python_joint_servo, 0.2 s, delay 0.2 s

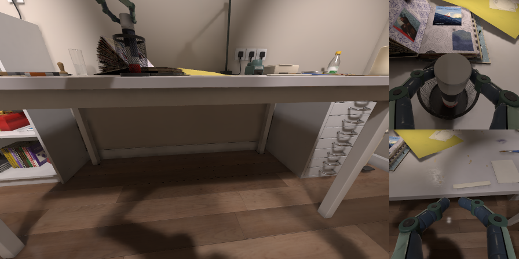R joints 105 22 -39 110 67 -90 122, 467 20 964, 61 61 -50, 71 -71 0, 7, tips 0 -9 97, 0 9 97. L joints 133 115 -75 130 -112 80 -53, 334 456 884, 76 41 -50, 47 -88 0, 28, tips 0 18 96, 0 -21 96. Torso joints 90. Head 39 23. Camera 118 59 756, 72 58 -39, 63 -78 0
right.servo_j([1.825, 0.378, -0.679, 1.926, 1.170, -1.569, 2.127])
right.gripper.move(0.007)
right.move_thumb(0.000, -0.009, 0.097)
right.move_index(0.000, 0.009, 0.097)
left.servo_j([2.329, 2.011, -1.312, 2.266, -1.957, 1.402, -0.932])
left.gripper.move(0.028)
left.move_thumb(0.000, 0.018, 0.096)
left.move_index(0.000, -0.021, 0.096)
torso.move(0.090)
head.move(0.676, 0.400)

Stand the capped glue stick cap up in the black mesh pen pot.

right.servo_j([1.826, 0.377, -0.680, 1.924, 1.169, -1.569, 2.127])
right.move_thumb(0.000, -0.010, 0.096)
left.servo_j([2.320, 2.030, -1.328, 2.280, -1.967, 1.379, -0.926])
left.gripper.move(0.013)
left.move_thumb(0.000, -0.008, 0.083)
left.move_index(0.000, 0.016, 0.075)
